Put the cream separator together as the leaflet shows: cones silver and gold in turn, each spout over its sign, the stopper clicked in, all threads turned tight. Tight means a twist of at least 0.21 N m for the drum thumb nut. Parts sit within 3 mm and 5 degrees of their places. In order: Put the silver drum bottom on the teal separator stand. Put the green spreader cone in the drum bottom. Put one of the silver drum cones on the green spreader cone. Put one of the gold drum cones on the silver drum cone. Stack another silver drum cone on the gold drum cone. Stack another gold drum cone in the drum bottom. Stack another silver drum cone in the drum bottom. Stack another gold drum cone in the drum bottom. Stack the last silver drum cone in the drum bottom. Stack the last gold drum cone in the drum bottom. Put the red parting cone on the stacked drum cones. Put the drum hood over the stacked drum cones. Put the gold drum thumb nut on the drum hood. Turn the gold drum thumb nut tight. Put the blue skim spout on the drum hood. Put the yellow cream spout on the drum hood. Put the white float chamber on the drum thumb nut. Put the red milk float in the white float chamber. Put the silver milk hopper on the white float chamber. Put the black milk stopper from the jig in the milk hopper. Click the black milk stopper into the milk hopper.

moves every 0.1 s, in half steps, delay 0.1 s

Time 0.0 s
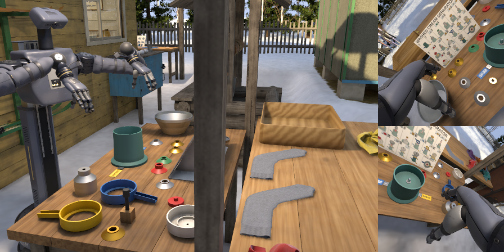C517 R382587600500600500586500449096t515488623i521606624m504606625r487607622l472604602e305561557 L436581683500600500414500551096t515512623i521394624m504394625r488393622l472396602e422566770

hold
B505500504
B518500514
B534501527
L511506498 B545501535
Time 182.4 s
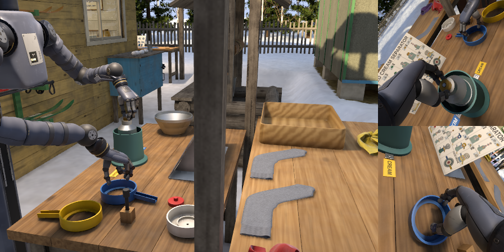C517 R433636528500600501580499560054t515512625i524581625m507581625r490540566l479539560e363562455 L429600613500600499435501576023t519472624i524432625m506437624r490458557l479460552e358565687

Lt500501500i501500500m500499500r500500501l500501501
Lt500502500i501499500m500498500r500501501
L495500497t499503500i500497500m500497500
Lt500503500i500497500m500496500
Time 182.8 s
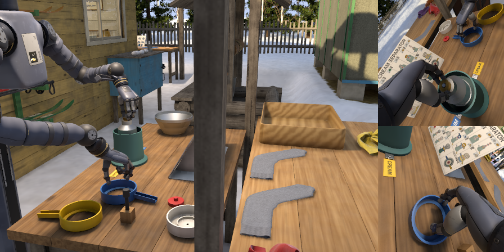C517 R432636528500600501580499560054t515512625i524581625m507581625r490540566l479539560e363562455 L428600612500600499436501577029t519475624i524429626m506433625r490459558l478461553e358565688

Lt498506500i500495500m500493500r500500502l501500502
Lt497505500i500498500m500492500r500500504
Lm500495500l500500504
Lt498501500m500499501
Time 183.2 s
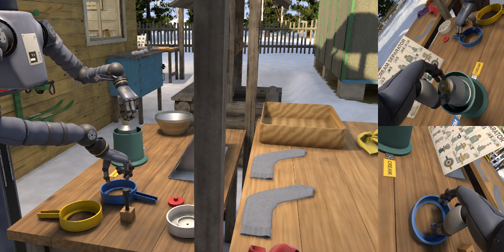C517 R432636528500600501580499560054t515512625i524581625m507581625r490540566l479539560e363562455 L428600612500600499436501577039t516480624i524426626m506425625r490459562l479461556e358565688

L500500500500498500500r500500502l500501503
L500500500502474501500t499500500r500500502l500500502
L500500500502442501500r500500502e478536473
L498500499500424500500r500500502l501500502
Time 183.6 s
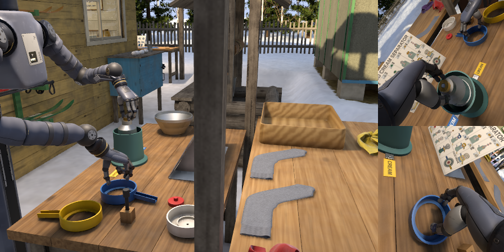C517 R432636528500600501580499560054t515512625i524581625m507581625r490540566l479539560e363562455 L428600612499600499417500556039t515480624i524426626m506426626r490459564l478461558e356568685

L498500499501422498500r500500502
L500498500501446498500
L502498501500478500500
L502500501l500499500
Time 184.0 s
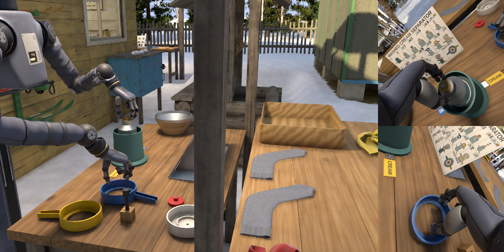C517 R432636528500600501580499560054t515512625i524581625m507581625r490540566l479539560e363562455 L428600612500600499404500528039t515480624i524426626m506426626r490459566l479462560e353576677

Lt500498500i500503500m500503500
Lt500496500i500506500m500506500
Lt500496500
Lt500496500i500506500m500506500
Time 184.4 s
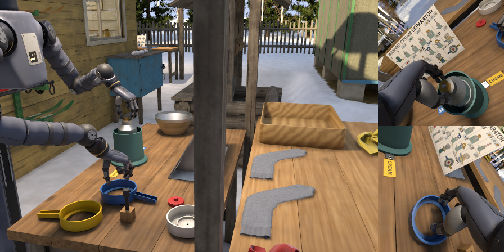C517 R432636528500600501580499560054t515512625i524581625m507581625r490540566l479539560e363562455 L428600612500600499404500528030t515476624i524431626m506432626r490459566l479461560e354576677

Lt500496500i500506500m500506500
Li500501499m500506499
Lt499500500i499503499m500501499
Lt500490498i499507498m500504498r500500499l500500499
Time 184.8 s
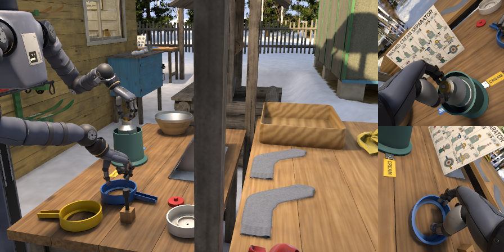C517 R432636528500600501580499560054t515512625i524581625m507581625r490540566l479539560e363562455 L428600612500600499404500528027t515476624i524433625m506435625r490459566l479461560e354576677

Lt501480494i498512497m500509496r500500497l500500497
Lt502478493i498513497m500510496
Lt502478494m500511496r500500497
L500500500500512500500t502479494i498513496r500500497l501499498
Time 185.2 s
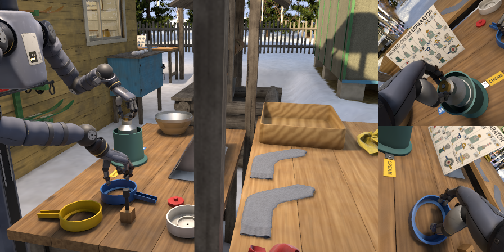C517 R432636528500600501580499560054t515512625i524581625m507581625r490540566l479539560e363562455 L428600612500600499404500528024t515474624i524434626m506436625r490459563l479461557e354576677

L500500500500528500500l501499498
L499500502500538500500r500500497l501499498
L497500501500540500500t500475492i498514496m499511496l500500498
L498500499500540500500t499472490i498516495m499512495r500499497l500500498
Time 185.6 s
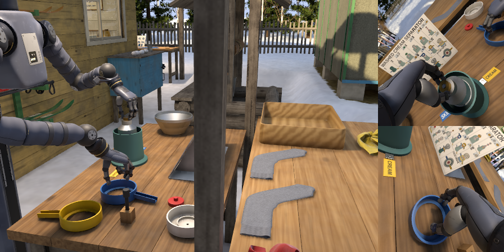C517 R433636528500600501580499560054t515512625i524581625m507581625r490540566l479539560e363562455 L428600612500600500414500550023t520474624i524434626m506437625r490459559l479460554e355571683

L497500498500540500500t497471489i498518494m500513494l500500498
L497500498500536500500m500512494r499499498l500499498
L497500498500532500500t494471489i497519494r499499498
L495500497499526502500t492471489l500499499
